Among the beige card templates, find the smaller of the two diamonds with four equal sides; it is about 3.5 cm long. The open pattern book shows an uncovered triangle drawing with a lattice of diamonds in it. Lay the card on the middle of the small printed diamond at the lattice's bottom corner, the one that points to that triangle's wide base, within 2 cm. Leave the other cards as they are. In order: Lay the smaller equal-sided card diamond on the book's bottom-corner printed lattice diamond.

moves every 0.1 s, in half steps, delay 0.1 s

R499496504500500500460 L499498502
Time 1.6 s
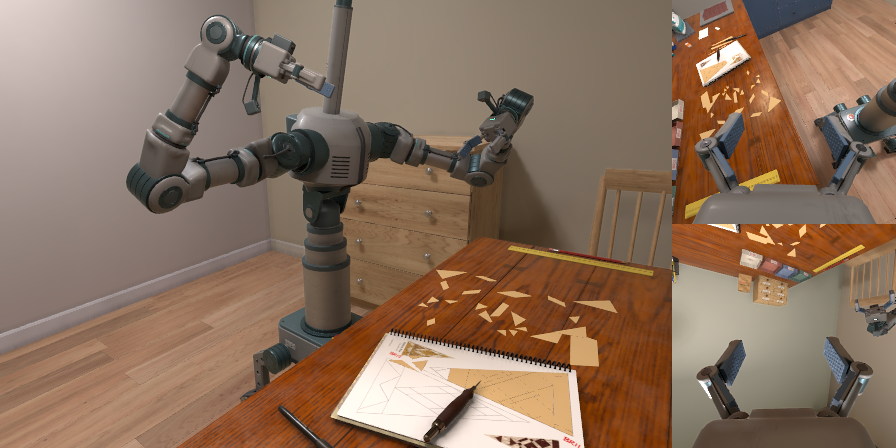C517 R498500456588544483514511598096e408543467 L590539526435553445450524583096e621565613

R505506496499500502460
R516520483498498507460
R528536469498496513460
R538550458495494518460
R545558455495494518460 L501496504
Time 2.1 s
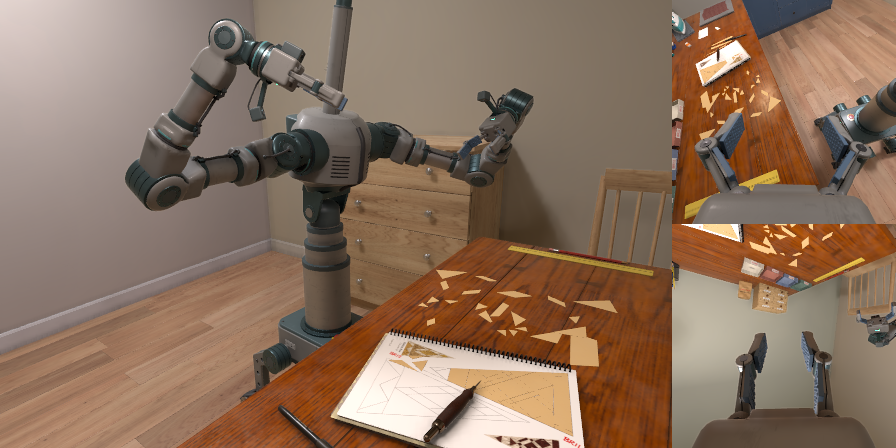C517 R504508449584552484509514599032e408540468 L589539526435553445450524583096e621565613

R552564456495494518468
R552566458493494519500
R553568461494494521500
R555572467495494520500
R554572472495494518500
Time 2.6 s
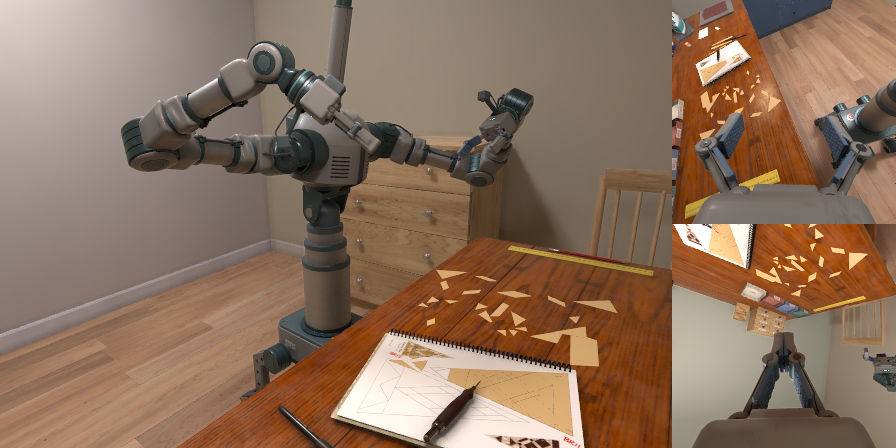C517 R519528437573567487500519598000e408517471 L589539526435553445450524583096e621565613

R553576474493494519500
R553578476493494519500
R553578480494494521500
R550580485494494521500
R549582488494492521500
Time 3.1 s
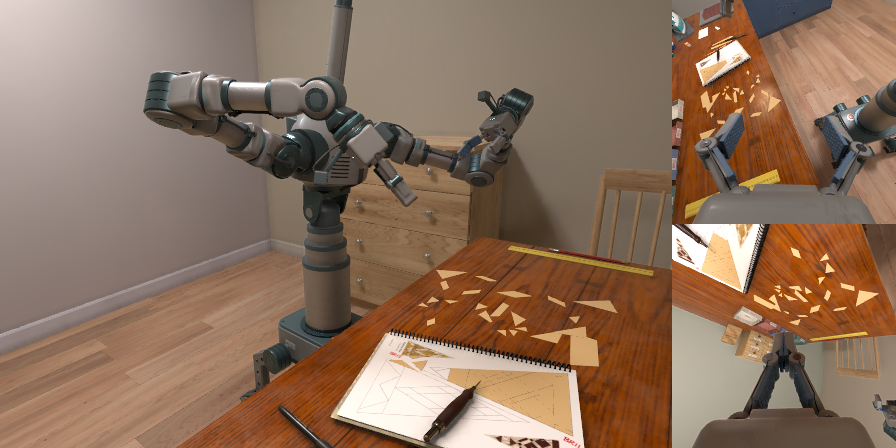C517 R533551430560579487489523597000e426500467 L590539526435553445450524583096e621565613

R545584491494492523500e594482472
R541586492493492525500
R536590494491490528500
R531588493492490529500
R525584493493490531500e600518479
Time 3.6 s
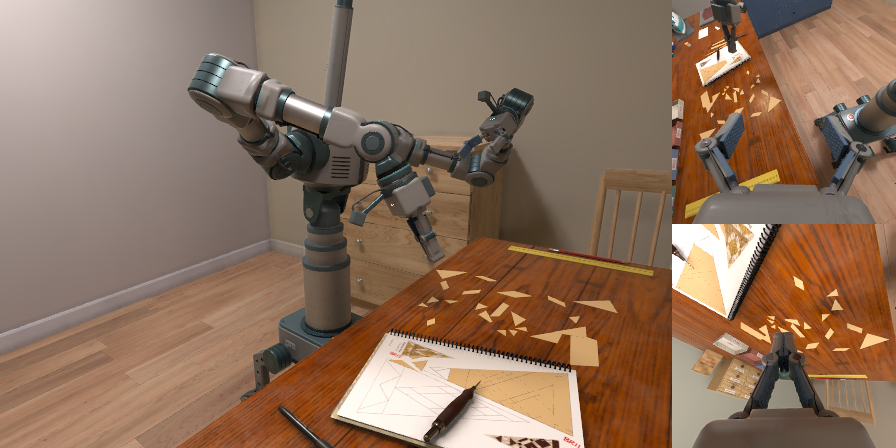C517 R544576427539591487475524594000e452496461 L590539526435553445450524583096e621565613

R516576491491490532500e581538476
R507566490490490530500e567546478 L499498502
R501552489493492525500e553544482
R497534490494494521500e545532489
R493522492495494518500e536520496
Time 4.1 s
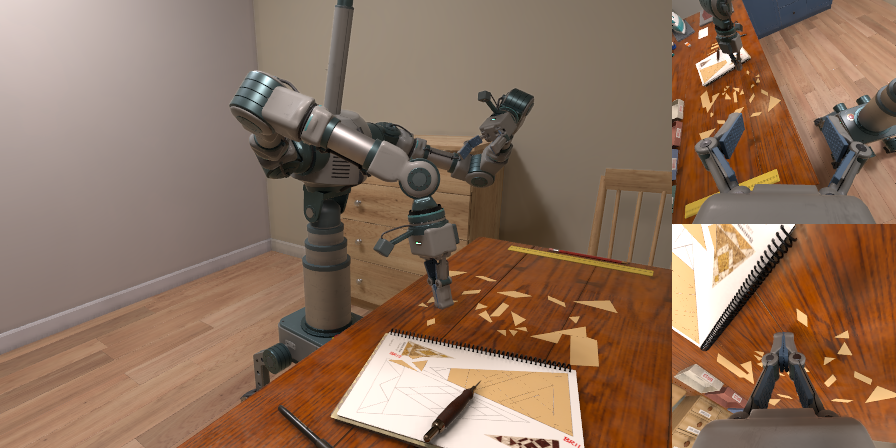C517 R546593423515597483461522589000e468505456 L590539526435553445450524583096e621565613

R494512493496496514500e528518496
R497504497498498507500
hold
hold
hold
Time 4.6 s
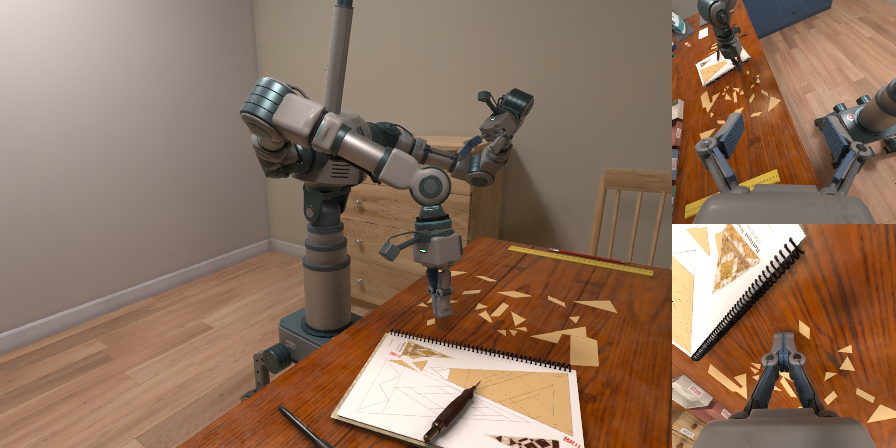C517 R545595422509598481457521588000e471507456 L590539526435553445450524583096e621565613

hold
hold
hold
R497494503
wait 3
R499498502
R497502505500498500500
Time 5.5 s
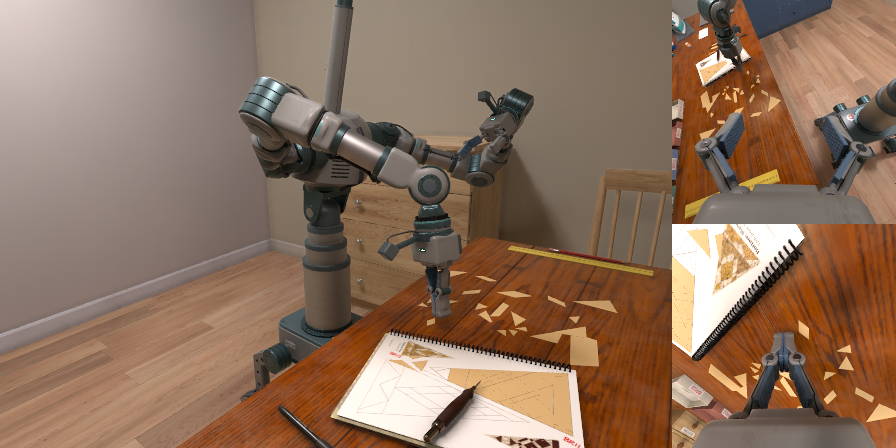C517 R545595422509598481457521588000e470507456 L590539526435553445450524583096e621565613

R497506505
R497508503498498501500
R497508503
R497506505500498500500
R497504505
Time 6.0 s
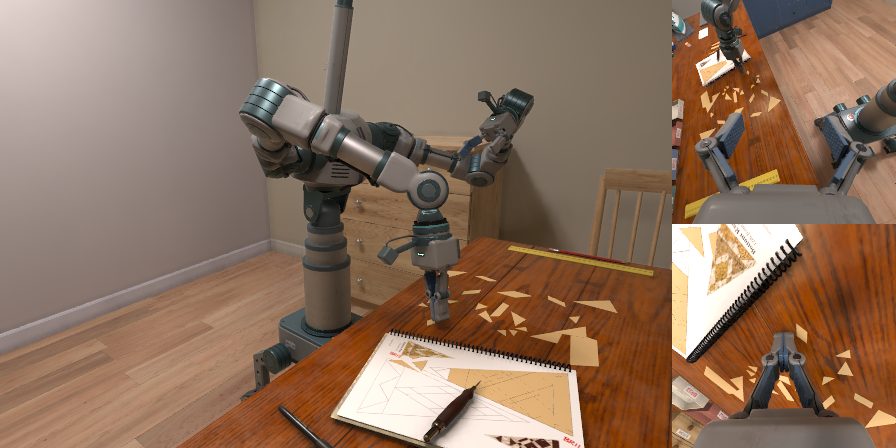C517 R544597423509598481456521587000e470508456 L590539526435553445450524583096e621565613

R499502502
R498502501
R499502502
R499502502
R501502502
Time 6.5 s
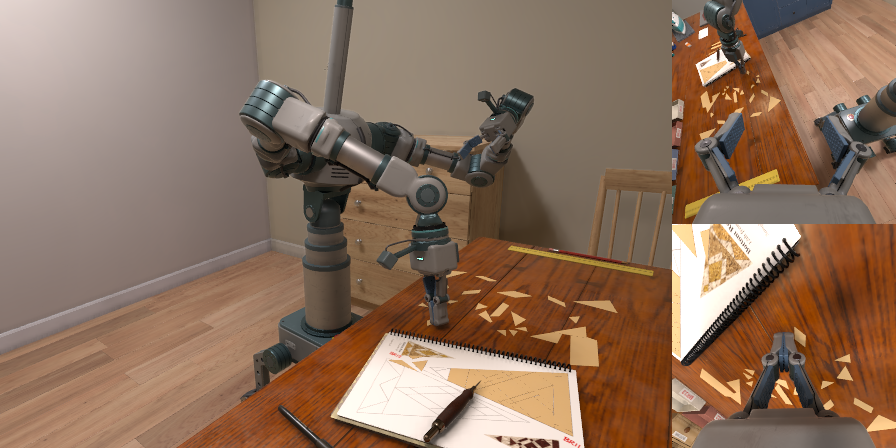C517 R544599423509598481455521587000e471508455 L590539526435553445450524583096e621565613

R501502502
R499502502
R499496502
hold
hold
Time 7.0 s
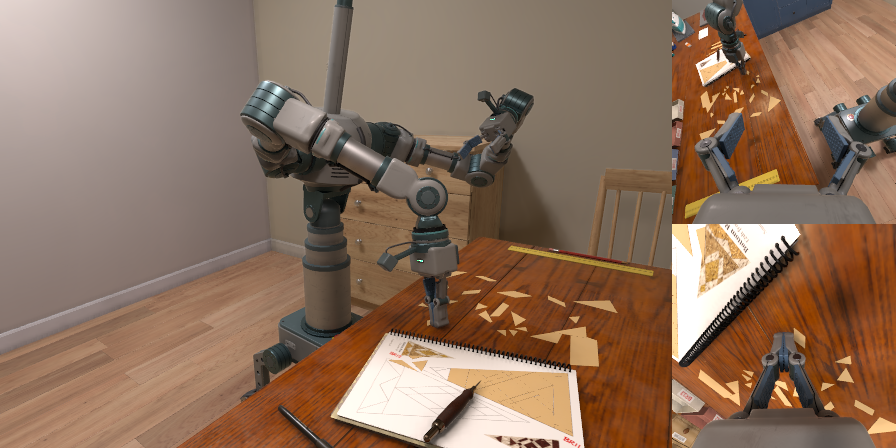C517 R544600423509598481455521587000e471509455 L590539526435553445450524583096e621565613

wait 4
R495502506499498498500
R491508511499494498500
R487512519500484500500
R485510525501472502500
R482510530503466503500
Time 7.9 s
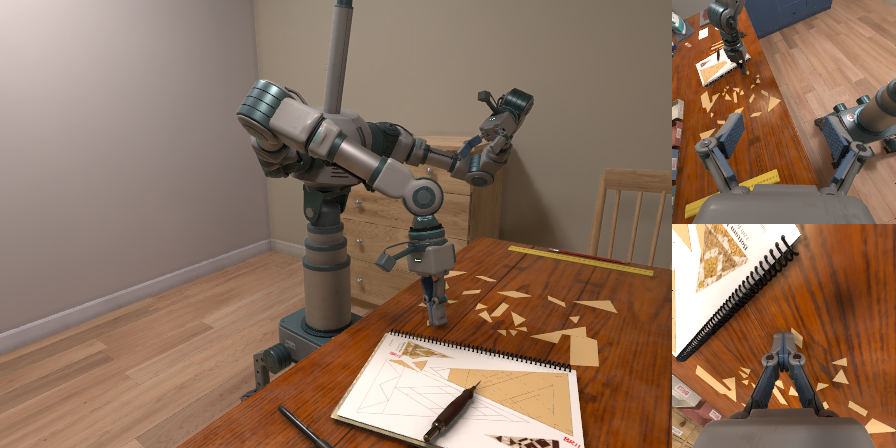C517 R543600425512597481448523582000e467508455 L590539526435553445450524583096e621565613

R480508531502464501500
R479508529502464501500
R478506525503464503500
R476506526503464503500
R474508524501464502500
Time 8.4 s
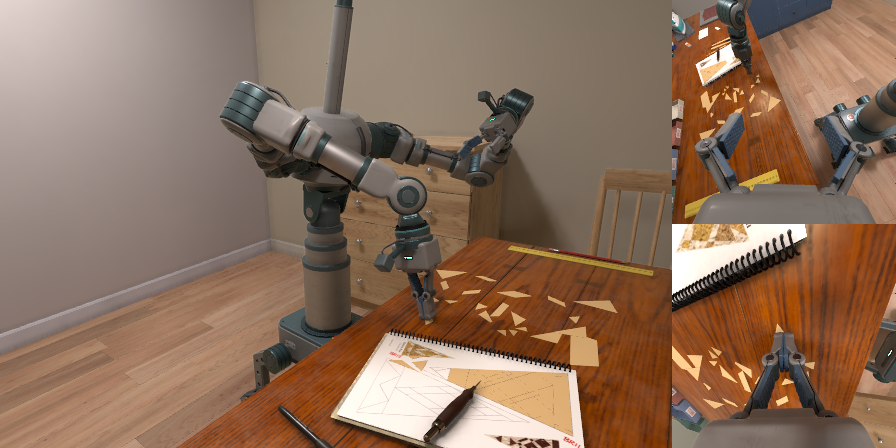C517 R539600431517598486423522560000e459509455 L590539526435553445450524583096e621565613

R473508522501464502500
R471506521501462502500
R470506519501462504500
R470506517501462504500
R469508513501464502500
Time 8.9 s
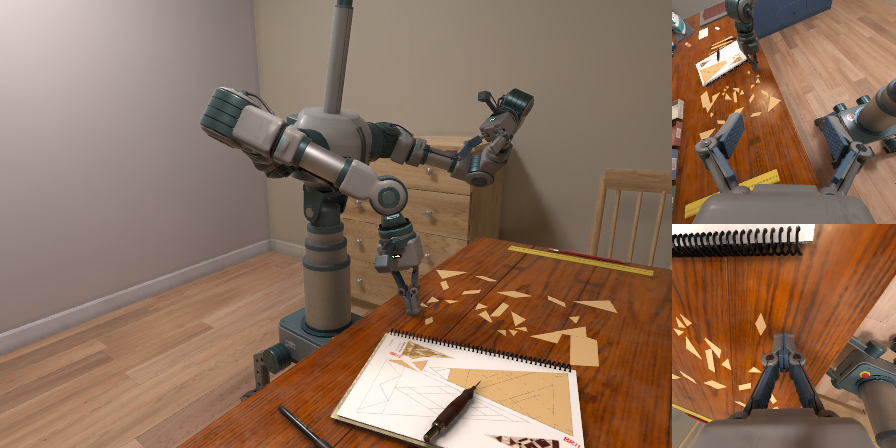C517 R534600436521597493407522530000e450512454 L590539526435553445450524583096e621565613

R468508512501464502500
R466508512501462504500
R465508510499462504500
R464508506499464504500
R466508504501464504500
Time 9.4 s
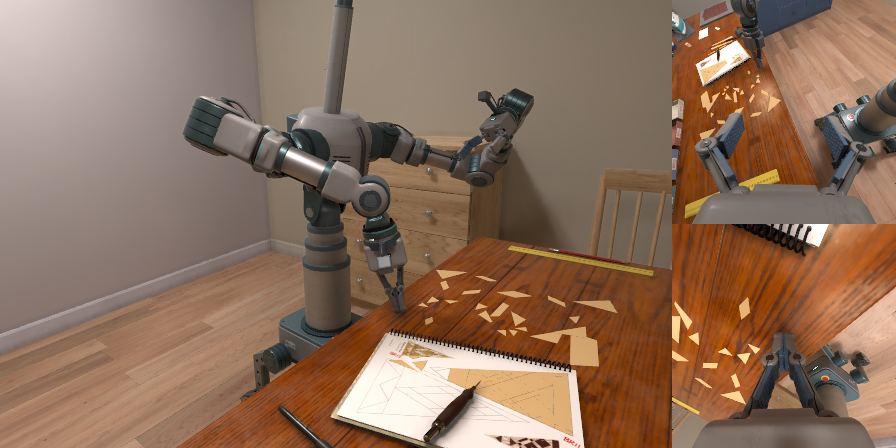C517 R527600438522597500403522497000e441515455 L590539526435553445450524583096e621565613

R469508501501468502500
R473506500499474502500
R480506502499484502500
hold
hold
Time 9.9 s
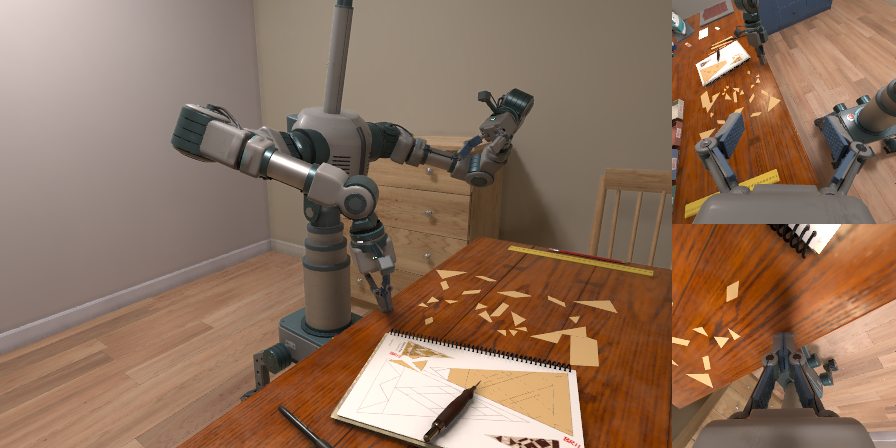C517 R522600438522597505406522476000e437517455 L590539526435553445450524583096e621565613

hold
R492496502
R494486502
R503474497501506502500
R513470494501516502500
R521470492500524500500
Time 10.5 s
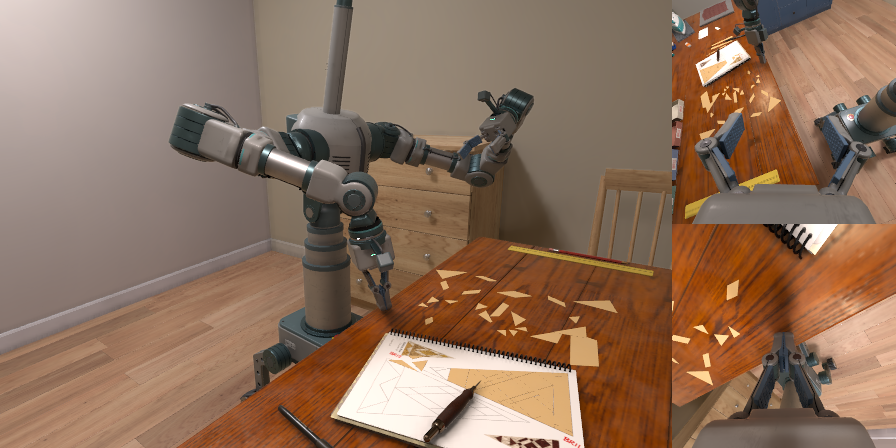C517 R522596438521598504404521479000e438515456 L589539526435553445450524583096e621565613

R526470488500530500500
R530468487500534500500
R530468487500536500500
R530470487500536500500
R528474488500536500500
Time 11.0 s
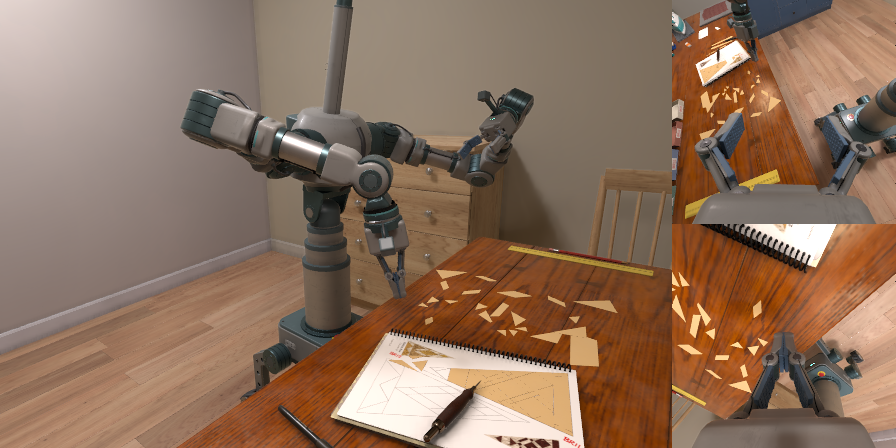C517 R529589434521598498403521509000e446509456 L590539526435553445450524583096e621565613

R527484486500536500500
R528494488500534500500e541496496
R526506488500534500500e543500496
R523516487500536500500
R523518487499536498500
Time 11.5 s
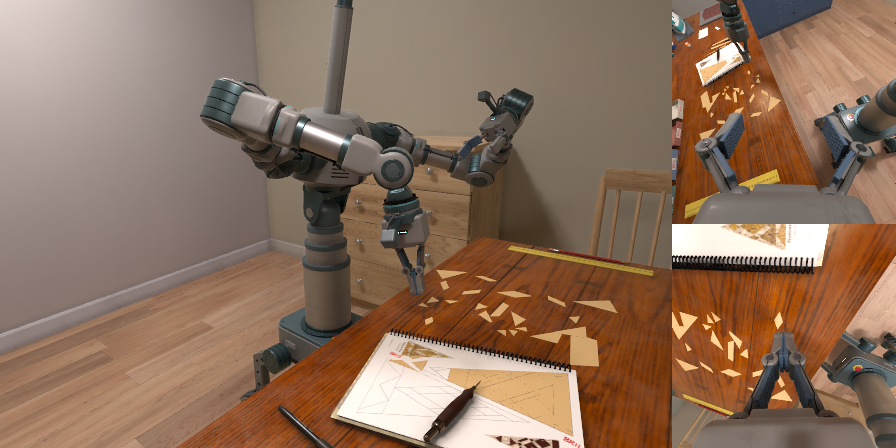C517 R537588429518598492411520541000e456506456 L590539526435553445450524583096e621565613

R519518488499536498500
R518516491500536500500
R514516490500534500500
R512514490500534500500
R508512493500532500500
